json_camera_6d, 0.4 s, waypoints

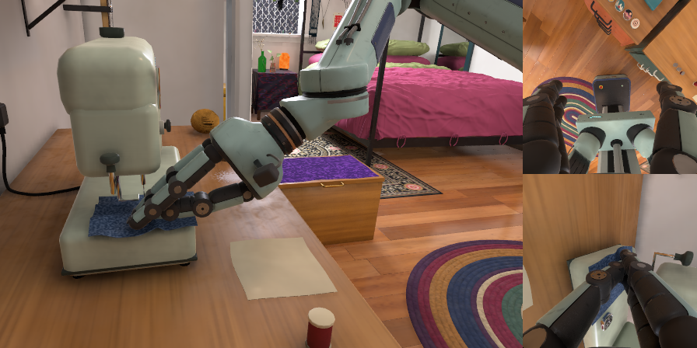R -125 61 511, -79 61 1, -56 -73 -39, 0, tips 0 25 174, 15 27 192, -15 24 191. L 440 -9 -75, -4 93 36, -87 -21 45, 152, tips 0 92 177, 15 -91 178, -15 -91 178. Camera 320, 4 -93 -36
{"right": {"position": [-0.125, 0.061, 0.511], "rotation": [0.228, 0.314, -0.922, -0.565, -0.728, -0.388], "gripper": 0.000, "thumb": [0.000, 0.025, 0.174], "index": [0.015, 0.027, 0.192], "middle": [-0.015, 0.024, 0.191]}, "left": {"position": [0.440, -0.009, -0.075], "rotation": [-0.500, 0.291, -0.816, -0.865, -0.211, 0.455], "gripper": 0.152, "thumb": [0.000, 0.092, 0.177], "index": [0.015, -0.091, 0.178], "middle": [-0.015, -0.091, 0.178]}}

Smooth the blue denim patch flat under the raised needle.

{"right": {"position": [-0.132, 0.065, 0.512], "rotation": [0.221, 0.305, -0.926, -0.568, -0.732, -0.377], "gripper": 0.000, "thumb": [0.000, 0.044, 0.161], "index": [0.015, 0.012, 0.190], "middle": [-0.015, 0.001, 0.186]}, "left": {"position": [0.439, -0.009, -0.075], "rotation": [-0.500, 0.292, -0.816, -0.865, -0.210, 0.455], "gripper": 0.152, "thumb": [0.000, 0.092, 0.177], "index": [0.015, -0.091, 0.178], "middle": [-0.015, -0.091, 0.178]}}
